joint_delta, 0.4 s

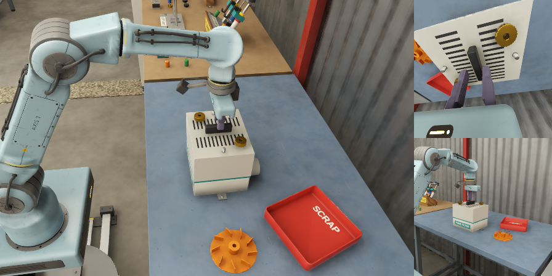R joints 0 24 8 78 -31 94 -20, 580 53 188, -1 0 -100, -1 100 0, 26. Torso joints 394. Base. Camera 437 -581 715, 13 72 -68, 99 -15 3

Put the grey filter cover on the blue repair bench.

R502504500535519450521500 B500500500
